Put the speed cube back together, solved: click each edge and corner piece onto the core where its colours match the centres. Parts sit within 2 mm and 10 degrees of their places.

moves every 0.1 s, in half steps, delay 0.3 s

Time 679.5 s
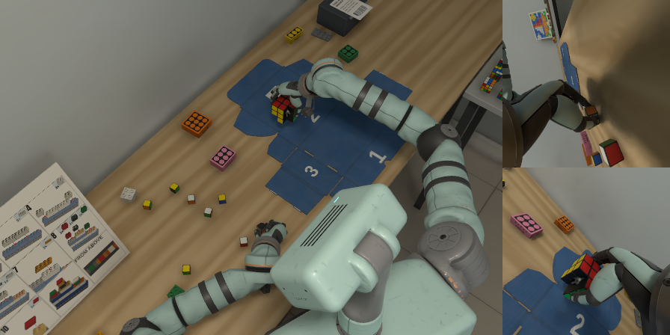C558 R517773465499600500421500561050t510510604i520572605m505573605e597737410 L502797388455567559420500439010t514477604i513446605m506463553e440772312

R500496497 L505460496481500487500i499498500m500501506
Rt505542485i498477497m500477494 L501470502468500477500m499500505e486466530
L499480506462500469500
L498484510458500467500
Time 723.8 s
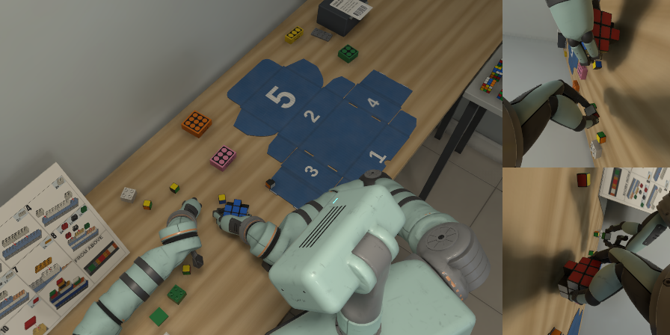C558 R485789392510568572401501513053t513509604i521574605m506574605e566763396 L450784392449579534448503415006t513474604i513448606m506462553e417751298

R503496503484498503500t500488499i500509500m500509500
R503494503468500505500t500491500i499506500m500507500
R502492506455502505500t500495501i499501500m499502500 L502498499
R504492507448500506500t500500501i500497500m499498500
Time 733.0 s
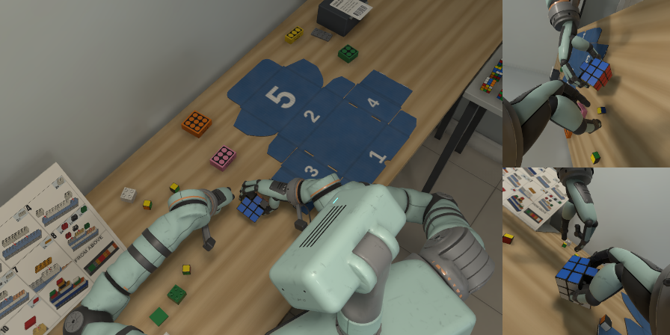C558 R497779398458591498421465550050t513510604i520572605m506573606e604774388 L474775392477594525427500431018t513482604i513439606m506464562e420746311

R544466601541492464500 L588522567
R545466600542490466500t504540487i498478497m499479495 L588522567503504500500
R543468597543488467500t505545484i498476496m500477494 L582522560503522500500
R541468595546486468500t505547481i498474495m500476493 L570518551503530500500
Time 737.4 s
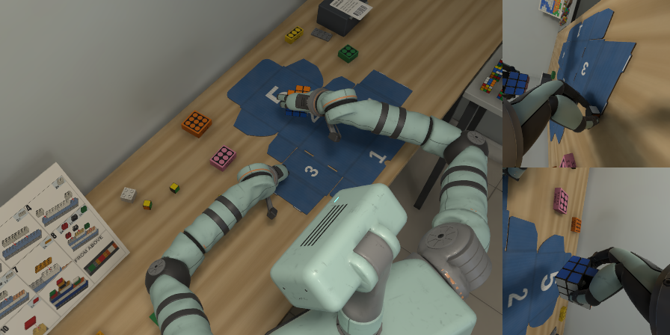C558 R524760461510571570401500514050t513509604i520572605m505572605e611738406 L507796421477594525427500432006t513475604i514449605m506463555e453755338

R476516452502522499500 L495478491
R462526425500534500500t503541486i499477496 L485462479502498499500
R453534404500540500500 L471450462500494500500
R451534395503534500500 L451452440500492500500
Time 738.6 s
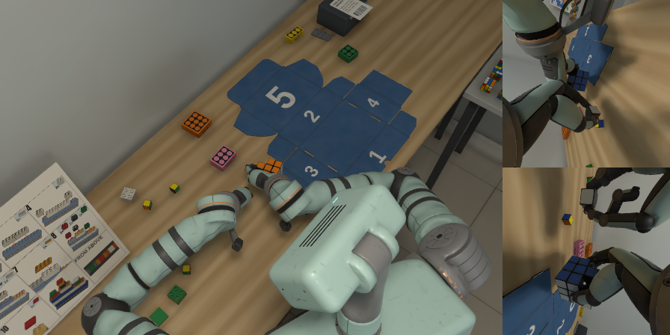C558 R503780414525569568407499536050t511509604i521571605m506572605e583764399 L482778391474594523435501424006t513475604i514449605m506463553e426750318

R481528451500486500500t500499500i500502500m500502500
R489522470499494498500t500499500i500502500m500502500
R496518483t500496499i500506500m500506500
R501510492t501490499i500510500m500509500
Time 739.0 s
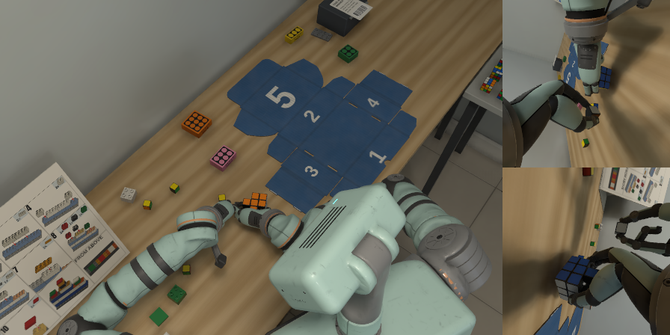C558 R495788396509569572401499513055t511506604i521573605m506574606e579767396 L475775382474594522438501422006t513475604i514449605m506463553e418746307

R500502497498500501500t501493500i499507500m499506500
R500498500491500502500t501497501i499502500m499502500 L502496499
R503496503481500502500i499497500m500498500
R504494505465500505500t500502500i500496500m500497500
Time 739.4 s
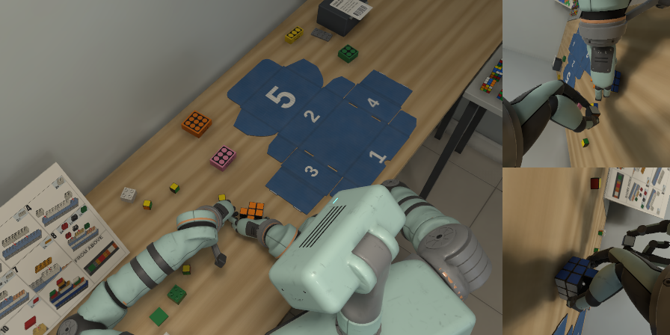C558 R494792393508569572401499511069t512500604i521581605m506581606e578770394 L475775382473594521438500421006t513475604i514449605m506463553e418746307

R502494506454500507500i500497500e524476519
R502492506447500507500t500501500
R502492506444500507500
R504494507445500509500 Lt502490497i501511496m500499499
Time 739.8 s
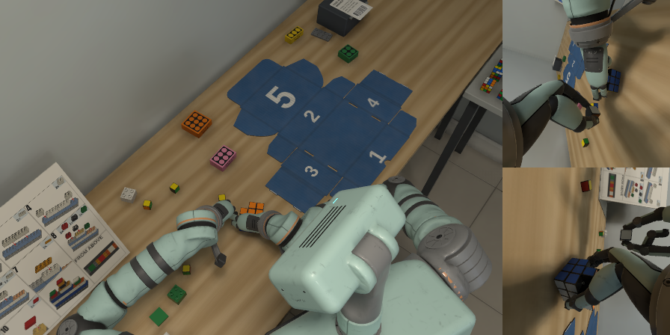C558 R494792393506582557401499512067t512500605i520579605m506580606e580768395 L474775382473594521438500421006t513475604i514449605m506463553e418746307

R502494509447502507500
R502496509445502506500
R502498509445500509500
R502498509445500509500
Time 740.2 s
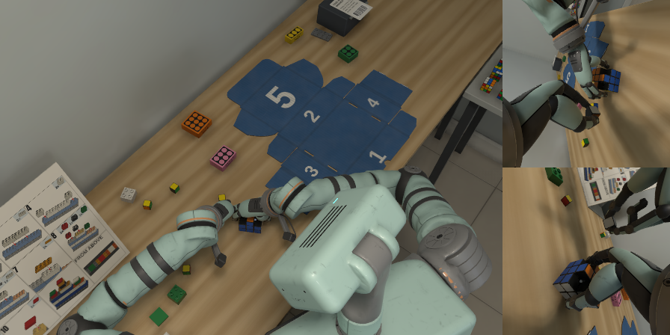C558 R494792393501598518401499512066t512500605i520578605m505579606e586763399 L475775383473594521438500421007t513475604i513449605m506463553e418746307

R504498507447500507500
R502500506447500507500
R502502506445500506500
R501502504448500506500e490522488
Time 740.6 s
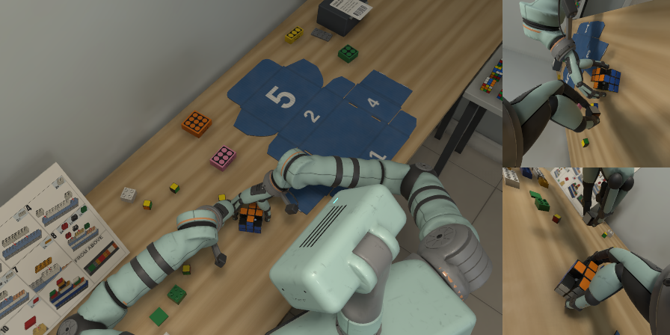C558 R494792394496597476401499513066t512500605i520578605m505579606e591761400 L475775383473594521438500421007t514476604i513449605m506462552e418746307

R501500504454500507500t500502500i500497500m500498500
R501498502468500505500t500508500i500492500m500492500
R502498499481500502500t500511500i500488500m500488500
R500498497490500500500t500511500i500488500m500488500
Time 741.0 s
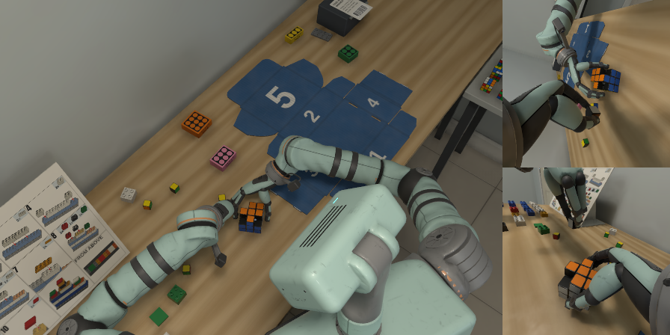C558 R494792395492580440401500513066t512500605i520578605m505579606e591764399 L475775383473594521438500421007t514476604i513449605m506462552e418746307

Rt500507500i499497500m500497499
R502494499t502528496i498489499m500490497
R502488499t504547486i498479496m499481494
R500470497t506551481i498475495m499477493
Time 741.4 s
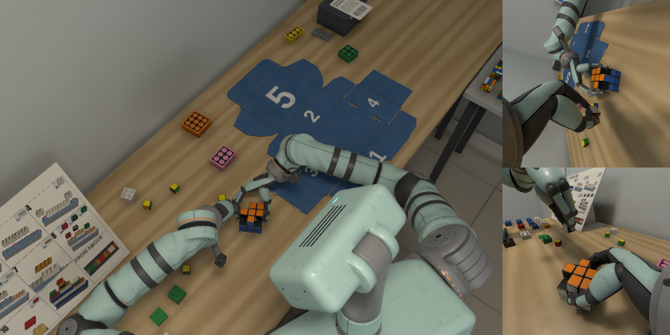C558 R494792395491571430401500513053t512505605i521570606m506570606e590766397 L475775383473594521438500421007t514476604i513449605m506462552e418746307

R502452496t506551479i498472493m499474491
R503448497i498471493
R502452499
R502470499 Lt500489498
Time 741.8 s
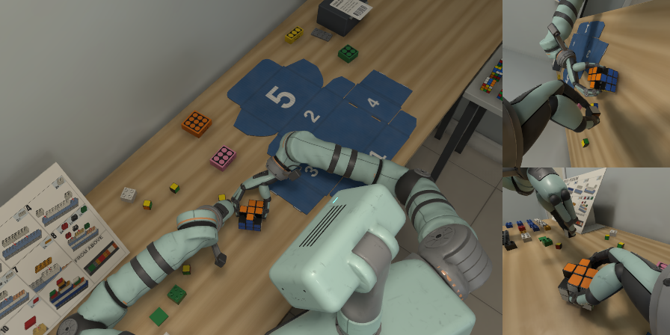C558 R494788395491571430401500513050t512508605i520570606m505571605e590765398 L475775383473594521438500421007t514476604i513449605m506462552e418746307

Rt506547482i497473494m499475493
Rt505543485i497476495m499477494
R500496497t505539488i498478496m499479495
Rt504537489i499479496m500481495
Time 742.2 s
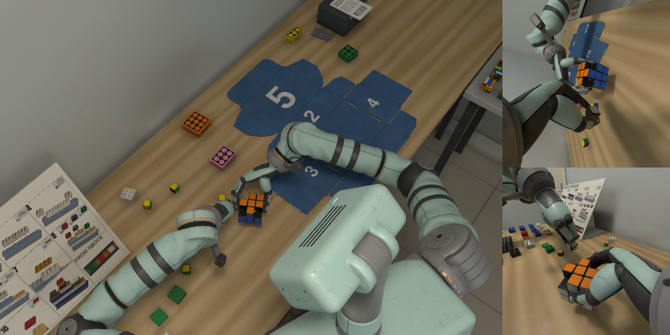C558 R494780395491571430401500513050t512508605i521570606m505571605e591760401 L475775383473594521438500421007t514476604i513449605m506462552e418746307

Rt504536491i499480497m500482496
R502498499t503535491
Rt503537490m499482495 L502496499
Rt504538489i498480496m499481495
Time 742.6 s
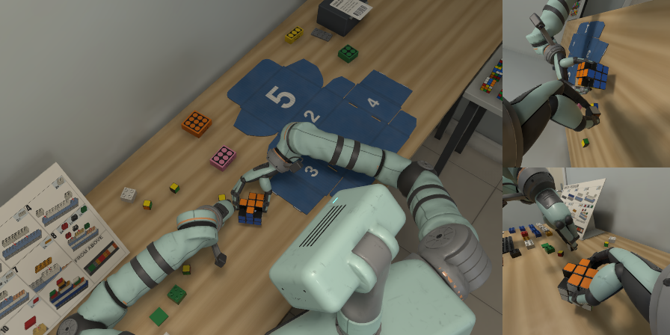C558 R494780395491571430401500513050t513508605i520570605m505571605e591760401 L475775383473594521438500421007t513476605i513449605m506462552e418746307

Rt504544485i498476495m499478494
R502496499t505548482i498474494m499476492
Rt505548481i498473494m499475492
R500496497507500499500 L495496494
R498498494519500498500t505547482i498474494m500476493 L483496488
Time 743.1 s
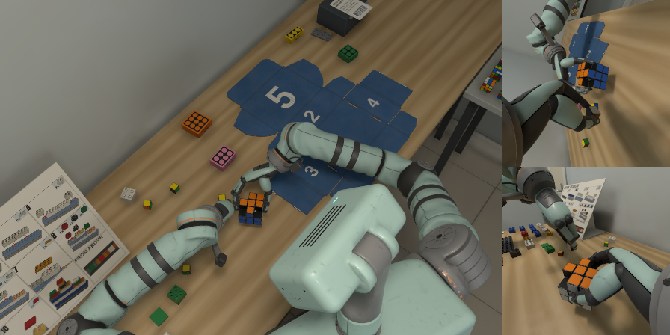C558 R494780395491571430401500513050t513508605i520570605m505571605e591760401 L475774383473594521438500421007t513476605i513449605m506462552e418746307

R497500490532500495500t505547483 L475494482
R496500485545500495500t504545485i498475495m500477494 L474494480
R495500484552500494500t504542486i498477495m499479494 L480496485
R493502482553500493500t503539488i498479496m499480495 L491496492
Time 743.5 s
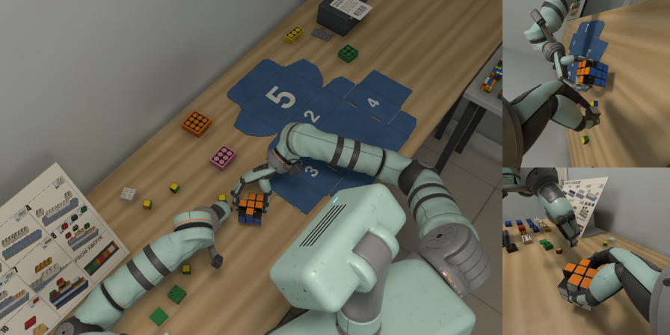C558 R494781395492577437401500513050t513508605i520570605m505571605e591760402 L472774381473594521438500421007t513476605i513449605m506462552e417745305

R493502482553502493500t503537490i499480497m500481496e481492505
R496504483555502494500t503536491m500482496
R496504483556500493500
R493504482555500491500
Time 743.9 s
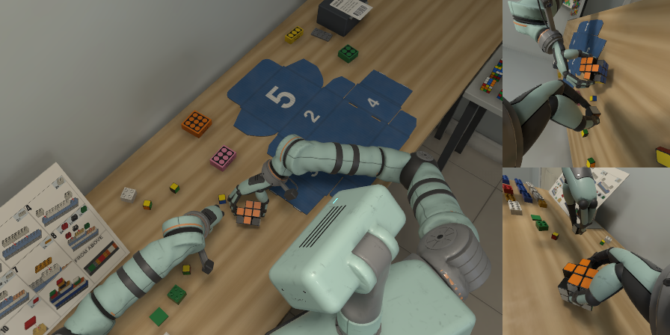C558 R493782392496596472401500514050t512508605i520570605m505571605e590755404 L468774379474594521438500421007t513476605i513449605m506462552e414744300

R493506482553500493500t503539489i498479497m499480495
R493508482553500493500t504545485i498476495m499478493
R493506482555500491500t505548482i497474494m499476492
R496508483555500491500t505550481i497473494m499475492
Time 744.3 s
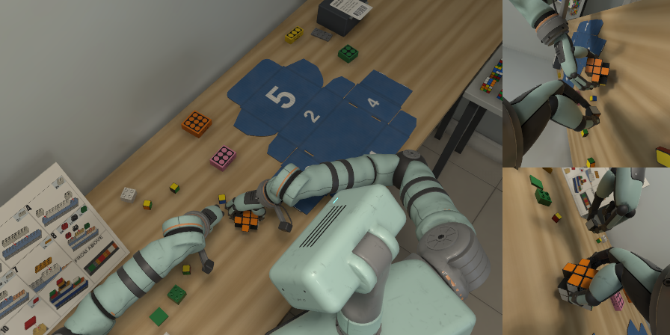C558 R491784390501599514401499514051t512508605i521570605m505571605e584755405 L468774379473594521438500421007t513476605i513449605m506462552e414744300

R496514483551500492500t502528495i499486498m500487497
R496524485543502493500t500499500i501500500m501500500
R497526490535502495500i501501500m500501500
R499522493519500498500t500499500i500502500m500502500
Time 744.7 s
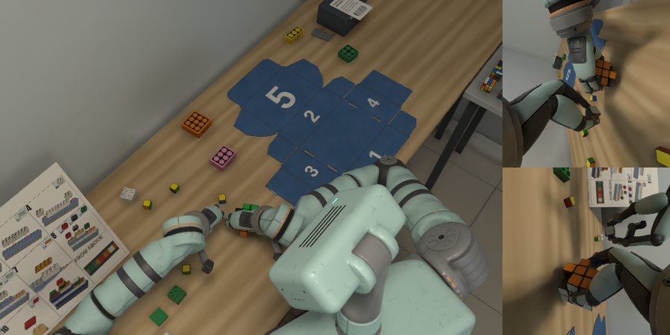C558 R490786388507585553401499514050t512508605i519570605m505570605e573757402 L468774379473594521438500421007t513476605i513449605m506462552e414744300

R502516496507498499500t500499500i500502500m500502500
Rt500499500i500503500m500503500
R503500500494500499500t500492499i500508500m500508500 Lt500489496i502510497
R501496502483500501500t500493500i500508500m500508500
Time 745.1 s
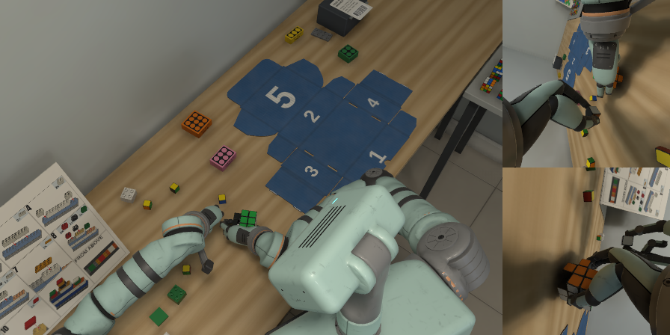C558 R489791387509571569401499514056t512505604i520572605m505573605e568763397 L468774379473594521438500421007t513476605i513449605m506462552e414744300

R503494503470500504500t500496500i500504500m500504500
R504494505457500507500t501500500i500499500m500499500
R504494507448500509500t500502500
R504492507445500509500t500502500
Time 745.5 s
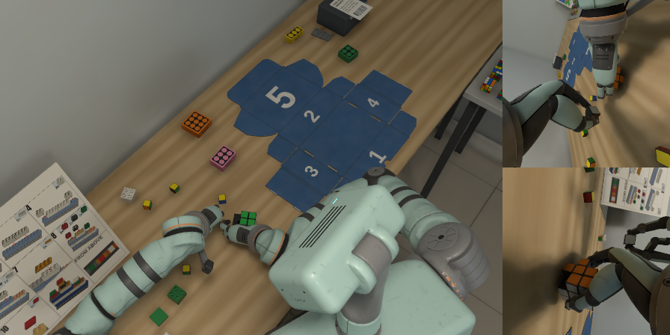C558 R489792387509577563401499514070t512498604i521580605m505580605e569762398 L468774379473594521438500421007t513475604i514449605m506462552e414744300

R504494507445500509500
R504494507445498509500
R504494507445498509500
R502496509447500507500
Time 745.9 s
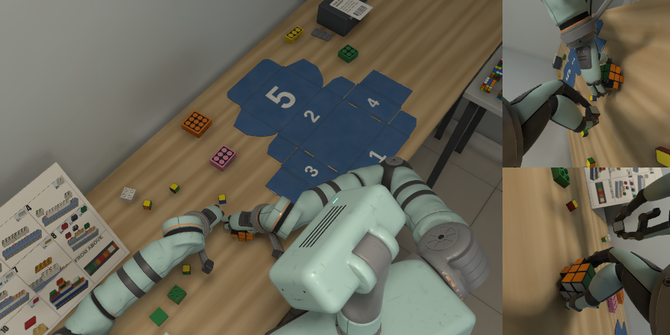C558 R489792387504596529401500514066t513500604i520578605m505578605e577758402 L468774379473594521438500421007t513475604i514449605m506462552e414744300

R502498509447500507500
R504498507445500509500
R504500507445500509500
R504500507447500507500
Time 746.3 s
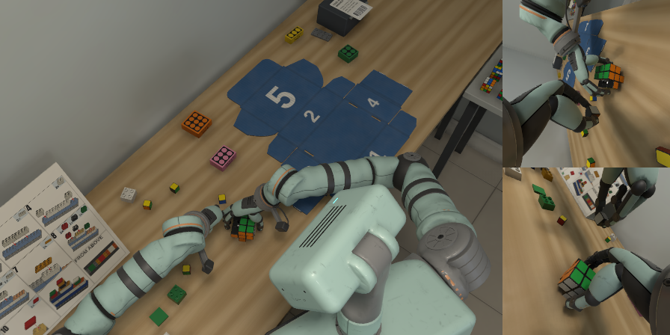C558 R489792388498599487401500514066t513500604i521578605m505578605e585756404 L468774379473594521438500421007t513475604i514449605m506462552e414744300

R502500506449500508500t500506500i499495500m500495500
R501500504454500507500t500512500i499489500m500489500
R503500503465500505500t500513500i500489500m500488500
R503498500480500504500t500502500i500497500m500496500
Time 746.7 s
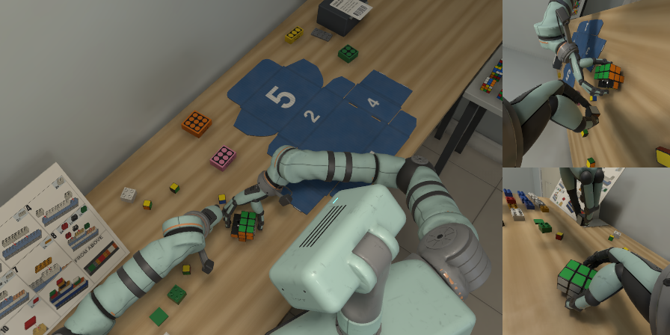C558 R490792389493585448401500514066t513500604i520578605m505578605e589758403 L468774379473594521438500421007t513475604i514449605m506462552e414744300

R500498497491500502500t501519498i499494499m500494498 Lt502490497
Rt503539490i498484498m499484495
Rt505552481i498476496m499477493
Rt505549481m499476493
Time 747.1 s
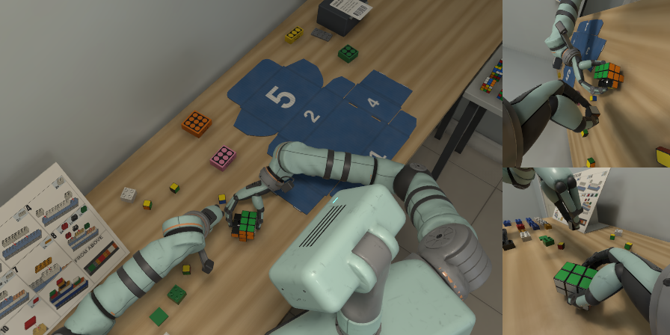C558 R490792389490571430401500514054t512505604i520571606m506571606e588762400 L468774379473594521438500421007t513475604i514449605m506462552e414744300

Rt506550479i498471494m500472492
Rm500472491
hold
R502494499
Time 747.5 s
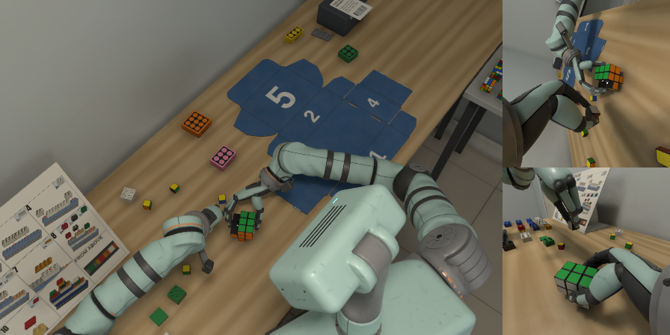C558 R490792389490571430401500514050t513509605i519572605m505571605e588762400 L468774379473594521438500421007t513475604i514449605m506462552e414744300

R502490499t505547481i499473494m498474492
R504476502500502500500t504544484i499475495m498476493
R506454508500504500500t504541486i499477496m499478494
R510442528500516500500t503539488i498479497m500479495 L512502506
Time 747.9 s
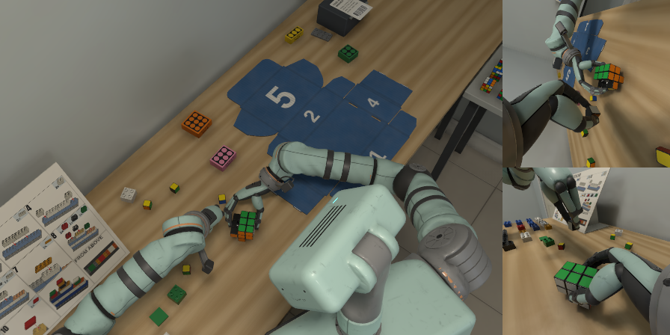C558 R490792389490571430401500514050t513509605i519571605m506571605e588762400 L468774379473594521438500421007t513475604i514449605m506462552e414744300

R520440559500532500500t503538489m499480495 L531514516
R529454580500544500500t503537489i498480497m499480495 L555528530e539542551
R533474592500550500500t503537490 L578540542
R531490586500548503500t503537489 L589546549
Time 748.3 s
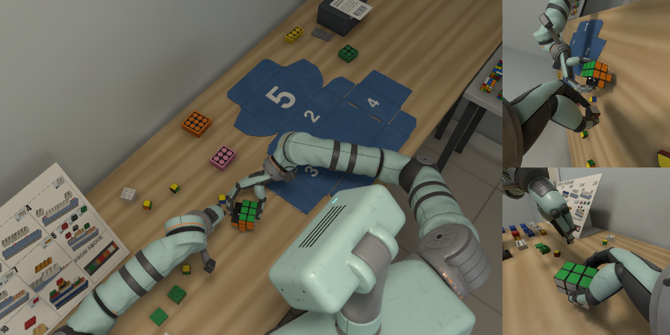C558 R491782394484571431403500523050t512509605i520571605m506571605e591758403 L470775380473594521438500422007t513475604i514449605m506462552e415744301

R523502566501538502500t504541486i499477496m499478494 L588548547
R513506538500524500500t504543486m499477494 L570548536
R504502515t505547482i498474495m499475493 L541548516503498500500
Rt505548480i498473494m499474492 L518540503t501495499i501506498
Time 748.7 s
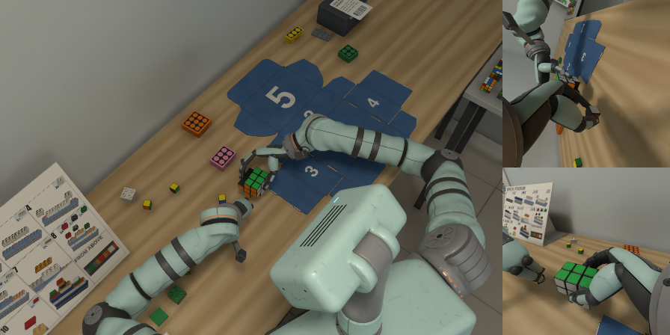C558 R497778414461571441417500555050t512509604i520571605m505571605e602752404 L487785390473594521438500421007t513475604i514449605m506462552e426754315

L506528498t499500500i500501500
Rt505548481 L499514496t500501500i500499500
L499504496t500501500i500498500
Rt505545483i498475495m500476493 L500498497t500502500i500498500
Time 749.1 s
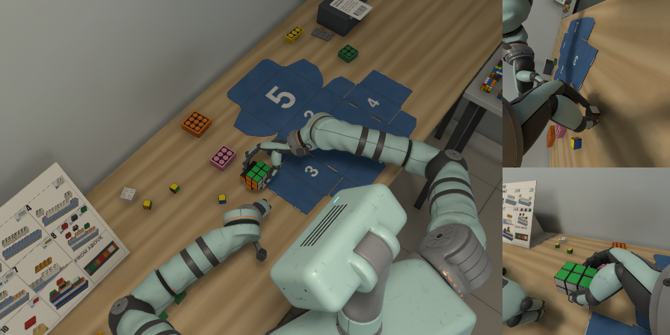C558 R498779418456571444421500561050t512509604i520571605m505571605e605752403 L495795394473594521439500421007t513475604i514449605m506462552e436761320

Rt504543486i498477496m500477494 L500492497t500503500i500497500
Rt504540487i498478496m499479494 L500476497t500506500i500493500m500501504
Rt504539489i498479497m499480495 L500456497499500498500t500504500i499494500m500502506
Rt504537489i498480497 L491452505492502491500m500501507
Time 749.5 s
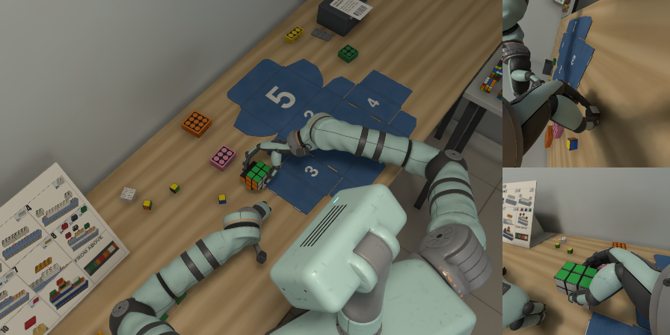C558 R498779418457571444421500561050t512509605i520571605m506571605e605752403 L495796394473594521439500421011t513477604i514446606m506462552e436763320

L471460518484504480500m500500505
L457470530479498471500m499499504
Rt504541487i499478496m499478494 L447480536477486465500
Rt504546483i499475495m499476493 L447488536478474464500
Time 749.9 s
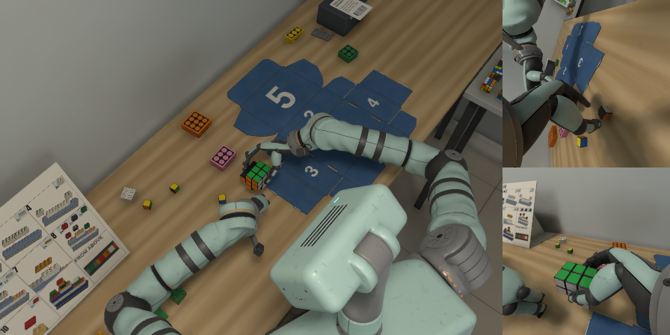C558 R498779418457571444421500561050t513509604i520571605m505571605e605752403 L494788395478596517438500422017t513482604i513440606m506464559e434758322

Rt505548482i498474495m499475493 L454492529482464468500m500500501
R496504488t505547482 L462494523486456473500
R487516472 L467496519491454476500
R482524465t504545483i499475495m500476493 L470498517495452478500
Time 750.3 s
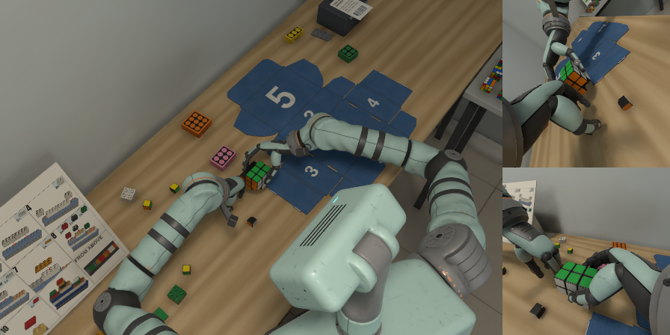C558 R497779418457571444421500561050t513509604i520571605m505571605e605752403 L483785402503600499450501414018t513482604i513440606m505463561e430753322

R482522468 L473500514496450480500
R487514475t504544485i499476496m500477494 L475500513498450481500
R493506485 L476500512500454484500
R498502494 L482500510501464489500
